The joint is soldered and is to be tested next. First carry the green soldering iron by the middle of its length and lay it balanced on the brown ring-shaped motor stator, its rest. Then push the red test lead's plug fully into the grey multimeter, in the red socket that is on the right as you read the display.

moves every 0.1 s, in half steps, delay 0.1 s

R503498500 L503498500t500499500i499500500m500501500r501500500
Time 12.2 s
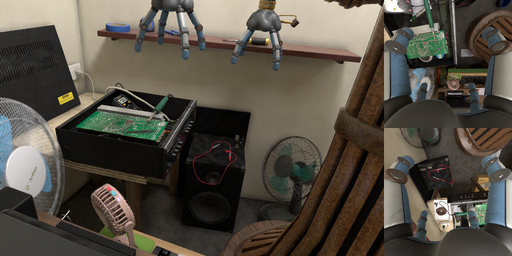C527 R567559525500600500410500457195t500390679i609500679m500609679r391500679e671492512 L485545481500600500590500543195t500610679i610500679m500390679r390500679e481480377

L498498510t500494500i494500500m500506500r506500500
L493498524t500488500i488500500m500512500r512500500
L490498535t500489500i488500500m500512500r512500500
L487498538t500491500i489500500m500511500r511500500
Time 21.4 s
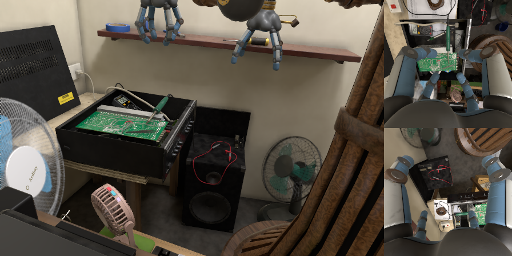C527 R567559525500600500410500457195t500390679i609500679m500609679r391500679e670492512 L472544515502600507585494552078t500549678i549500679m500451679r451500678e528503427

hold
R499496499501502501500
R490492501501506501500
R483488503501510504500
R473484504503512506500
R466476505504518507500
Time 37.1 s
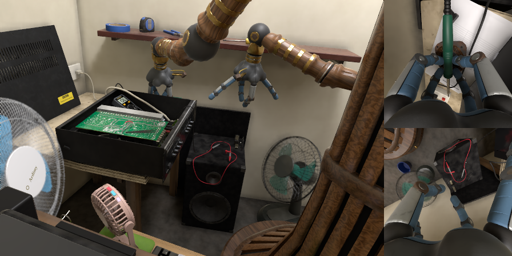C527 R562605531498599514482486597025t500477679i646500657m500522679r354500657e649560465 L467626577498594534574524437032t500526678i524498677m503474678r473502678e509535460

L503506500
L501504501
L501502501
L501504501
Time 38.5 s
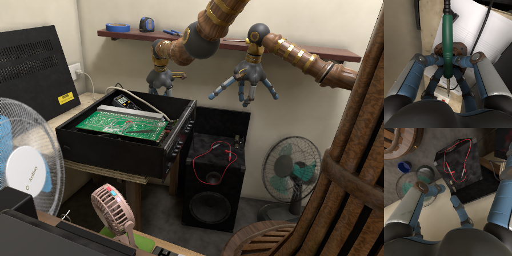C527 R562605531498599514482486597025t500477679i646500657m500522679r354500657e649560465 L467629577498594534574524437032t500526678i524497677m503474678r473503678e509535461

Li501501500m500499500
L501496499t500502500i502501500m500498500r498499500
Lt500502500i502502500m499498500r498498500
Lt500507500i507502500m499493500r494498500
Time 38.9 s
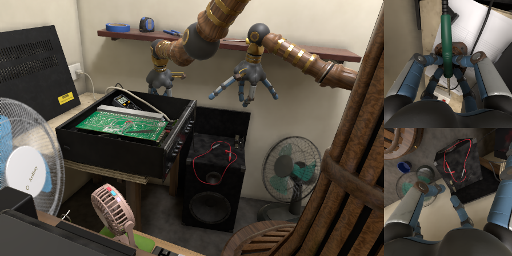C527 R562605531498599514482486597025t500477679i646500657m500522679r354500657e649560465 L467628578499594535573525437037t500528678i527497678m503472678r471503678e509535460

Lt500512500i514503500m498488500r488498500
Li514502500m498489500
Lt500508501i509501501m498492500r492498501
Lt500506502
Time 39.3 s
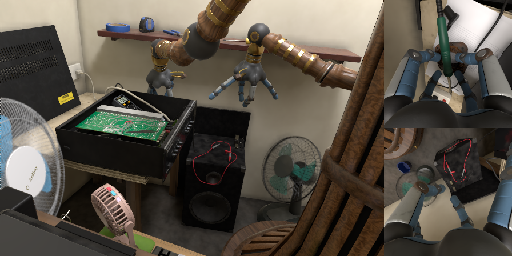C527 R562605531498599514482486597025t500477679i646500657m500522679r354500657e649560465 L467628578499594535573525437058t500538677i540500678m501460678r461501678e509535460

Lt500505502r497499501
Lt500505502r497499501
Lt500505502
Lt500505502
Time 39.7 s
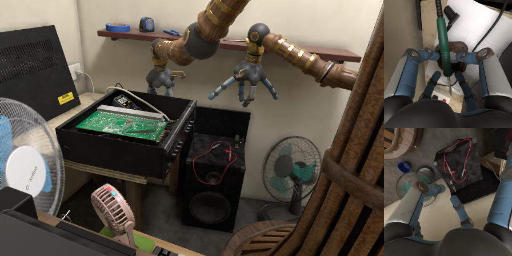C527 R562605531498599514482486597025t500477679i646500657m500522679r354500657e649560465 L467628578499594535573525437061t500540678i541500679m501459678r459500679e508535460

L503496497t500508501i502500500m499498500r496500500
L501482496t500508501r496500500
L503462492t500507501r498501500
L503438486t500499500r500501500
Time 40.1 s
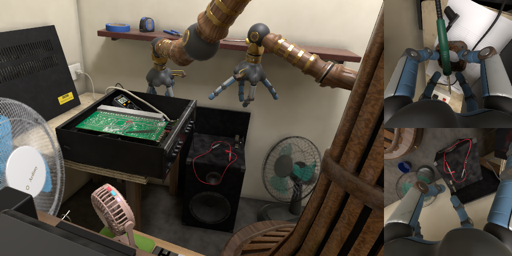C527 R562606531498599514482486597025t500477679i646500657m500522679r354500657e649560465 L467624577499594535573524437070t500547679i543500679m500457679r455499679e509536458

L503422475t500496499r501501500
L503412466
L503410463r501500500
L502412465t500499500
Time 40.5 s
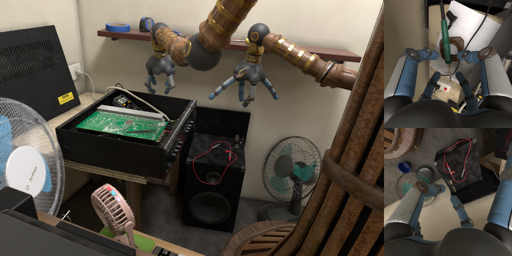C527 R562605530498599514482486597025t500477679i646500657m500522679r354500657e649560465 L468606570498594535573525437067t500544679i543500679m500457679r456500679e511542450

L503422469
L504440476
L503460483
L500478492
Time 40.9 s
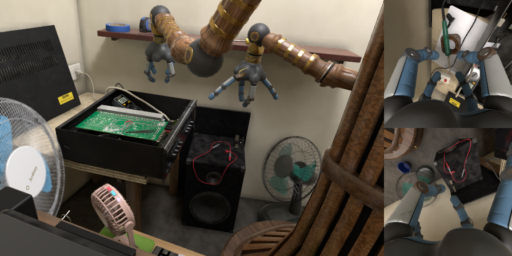C527 R562605531498599514482486597025t500477679i646500657m500522679r354500657e649560466 L468593565498594535573525437067t500543679i543500679m500457679r457500679e511544446

hold
L503498500
hold
L500494494499500501500
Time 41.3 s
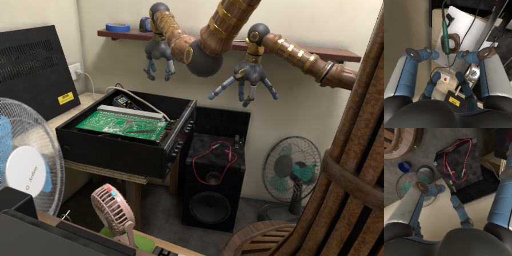C527 R562605531498599514482486597025t500477679i646500657m500522679r354500657e649560465 L468592565499594535573525437067t500543679i543500679m500457679r457500679e511544446

L493484482499500504500
L483472466500498506500
L471460447499498507500
L462450433498498510500
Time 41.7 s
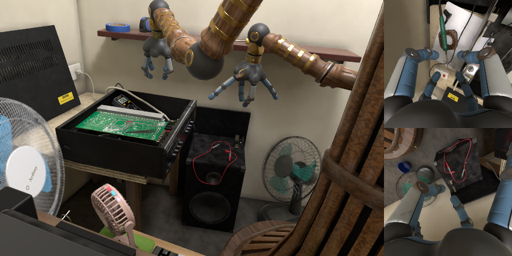C527 R562605531498599514482486597025t500477679i646500657m500522679r354500657e649560465 L464587558495594534573527437067t500543679i543500679m500457679r457500679e512546442

L458446426498498513500
L458442423498498513500e495510466
L457442422496498513500
L455442423496498513500
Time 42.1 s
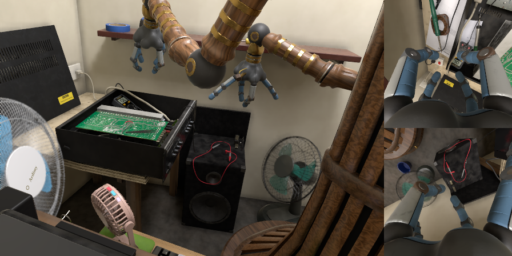C527 R562605531498599514482486597025t500477679i646500657m500522679r354500657e649560465 L452573539484593533571534438067t500543679i543500679m500457679r457500679e512549434

L458442423497498511500
L458442423498498513500
L457442422497496514500
L457442422496496513500
